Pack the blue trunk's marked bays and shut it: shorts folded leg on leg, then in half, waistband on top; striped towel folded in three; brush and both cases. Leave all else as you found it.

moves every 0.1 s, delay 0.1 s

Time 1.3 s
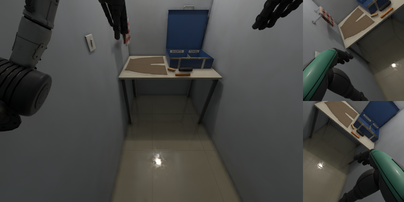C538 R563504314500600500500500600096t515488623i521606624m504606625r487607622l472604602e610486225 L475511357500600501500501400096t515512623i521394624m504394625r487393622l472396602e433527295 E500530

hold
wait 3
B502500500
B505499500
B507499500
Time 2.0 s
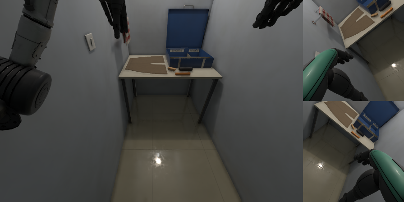C538 R563503314500600500500500600096t515488623i521606624m504606625r487607622l472604602e610486225 L475511357500600501500501400096t515512623i521394624m504394625r487393622l472396602e433527295 E500530

B509498500
B511498500
B514498500
B516498500
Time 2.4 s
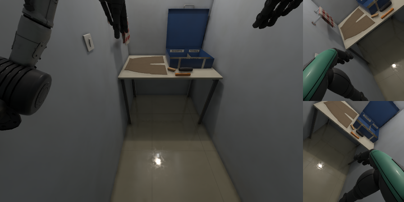C538 R563504314500600500500500600096t515488623i521606624m504606625r487607622l472604602e610486225 L475511357500600501500501400096t515512623i521394624m504394625r487393622l472396602e433527294 E500530

B518497500
B520497500
B522497500
B524496500
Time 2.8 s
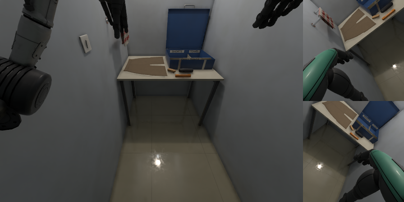C538 R563504314500600500500500600096t515488623i521606624m504606625r487607622l472604602e610486224 L475511357500600501500501400096t515512623i521394624m504394625r487393622l472396602e433527294 E500530

B526496500
B528496500
B529496500
B531495500
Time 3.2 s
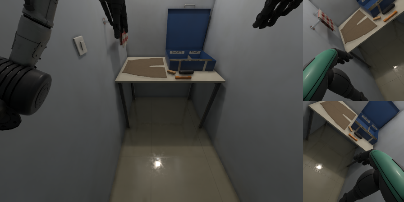C538 R563504314500600500500500600096t515488623i521606624m504606625r487607622l472604602e609486224 L475511357500600501500501400096t515512623i521394624m504394625r487393622l472396602e433527293 E500530

R500500500 L500500500 B533495500
B535494500
B536494500
B537494500
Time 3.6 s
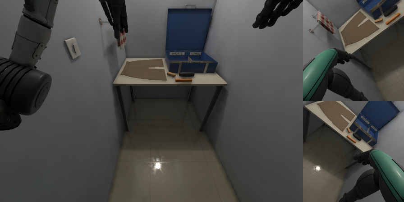C538 R563504314500600500500500600096t515488623i521606624m504606625r487607622l472604602e609486223 L475511357500600501500501400096t515512623i521394624m504394625r487393622l472396602e433527293 E500530

B538494499
B540494499
B541494500
B542494500
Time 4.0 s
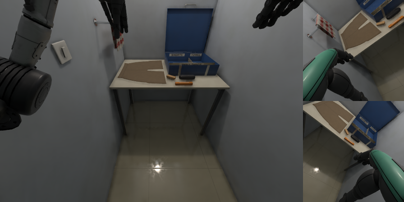C538 R563504314500600500500500600096t515488623i521606624m504606625r487607622l472604602e609486223 L475511357500600501500501400096t515512623i521394624m504394625r487393622l472396602e433527293 E500530

B542493500
B543493500
B544493500
B545494500
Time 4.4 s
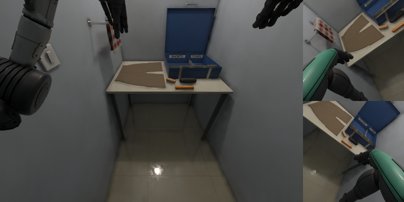C538 R563504314500600500500500600096t515488623i521606624m504606625r487607622l472604602e609486223 L475511357500600501500501400096t515512623i521394624m504394625r487393622l472396602e433527292 E500530

B545493500
B545493500
B546493500
B546493500
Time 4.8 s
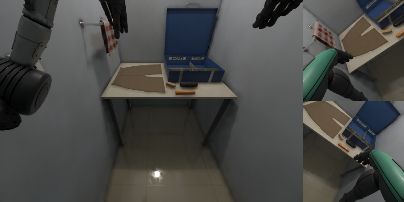C538 R563504314500600500500500600096t515488623i521606624m504606625r487607622l472604602e610486223 L475511357500600501500501400096t515512623i521394624m504394625r487393622l472396602e433527292 E500530

B546493500
B545493500
B545493500
B545493500
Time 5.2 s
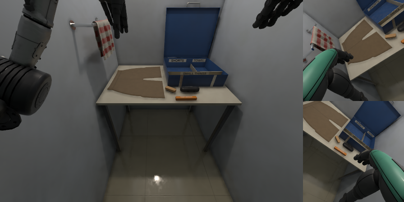C538 R563504314500600500500500600096t515488623i521606624m504606625r487607622l472604602e609486223 L475511357500600501500501400096t515512623i521394624m504394625r487393622l472396602e433527292 E500530

B544493499
B544493499
B543493500
B542494500
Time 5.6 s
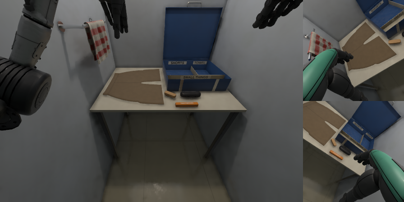C538 R563504314500600500500500600096t515488623i521606624m504606625r487607622l472604602e609486223 L475511357500600501500501400096t515512623i521394624m504394625r487393622l472396602e433527292 E500530

B541494500
B540494500
B539494500
B538494500
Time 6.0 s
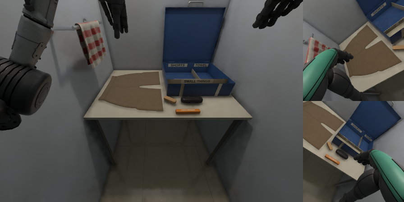C538 R563504314500600500500500600096t515488623i521606624m504606625r487607622l472604602e610486223 L475511357500600501500501400096t515512623i521394624m504394625r487393622l472396602e433527293 E500530

B536494500
B535495500
B533495500
B532495500
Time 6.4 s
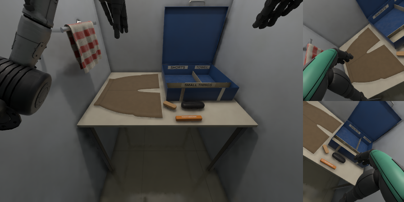C538 R563504314500600500500500600096t515488623i521606624m504606625r487607622l472604602e609486223 L475511357500600501500501400096t515512623i521394624m504394625r487393622l472396602e433527293 E500530

B530495500
B529496500
B526496500
B524496500
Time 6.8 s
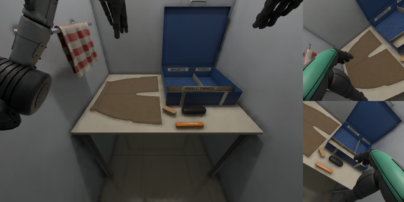C538 R563504314500600500500500600096t515488623i521606624m504606625r487607622l472604602e609486224 L475511357500600501500501400096t515512623i521394624m504394625r487393622l472396602e433527293 E500530

B522496500
B521497500
B519497500
B517498500
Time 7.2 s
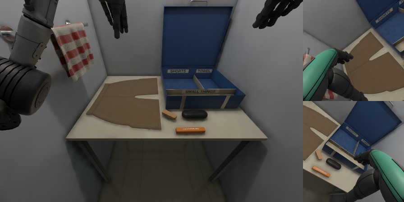C538 R563504314500600500500500600096t515488623i521606624m504606625r487607622l472604602e609486224 L475511357500600501500501400096t515512623i521394624m504394625r487393622l472396602e433527294 E500530

B514498500
B512498500
B509498500
B507499500
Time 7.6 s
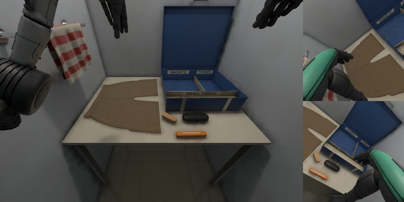C538 R563504314500600499500501600096t515488623i521606624m504606625r487607622l472604602e610486224 L475511357500600501500501400096t515512623i521394624m504394625r487393622l472396602e433527294 E500530

B505499500
hold
hold
hold
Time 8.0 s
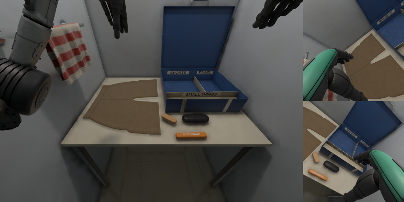C538 R563504314500600499500501600096t515488623i521606624m504606625r487607622l472604602e610486225 L475511357500600500500500400096t515512623i521394624m504394625r487393622l472396602e433527294 E500530

hold
hold
hold
E500502
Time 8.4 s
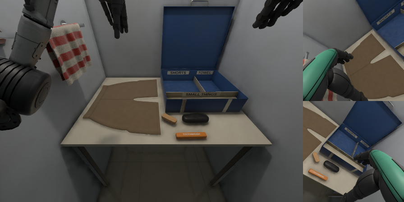C538 R563504314500600500500500600096t515488623i521606624m504606625r487607622l472604602e610486225 L475511357500600501500501400096t515512623i521394624m504394625r487393622l472396602e433527295 E500530

E500516
E500545
E500579
E500607
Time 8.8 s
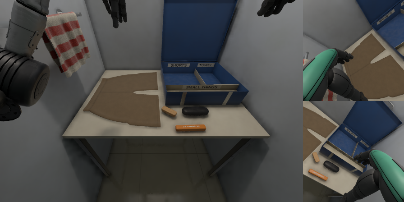C544 R563501315500600500500500600096t515488623i521606624m504606625r487607622l472604602e610484226 L476509358500600501500501400096t515512623i521394624m504394625r487393622l472396602e433525296 E500535

E500618
E500610
E500583
hold
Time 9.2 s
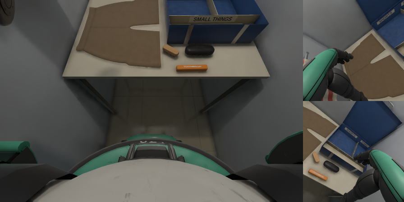C571 R564493323500600500500500600096t515488623i521606624m504606625r487607622l472604602e610476234 L476501366500600501500501400096t515512623i521394624m504394625r487393622l472396602e433516304 E500562

hold
hold
hold
hold
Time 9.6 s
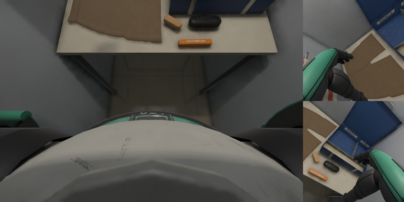C577 R564492325500600500500500600096t515488623i521606624m504606625r487607622l472604602e610474236 L476499368500600501500501400096t515512623i521394624m504394625r487393622l472396602e433515306 E500569

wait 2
R500501500 L500501500
R500505501e500505501 L500506501e500506502
R500512501e500512503 L500512501e498512504
R500519502499500500500e501521505 L500520502499500500500e495518505
R500523502e502526506 L500523502e492520506
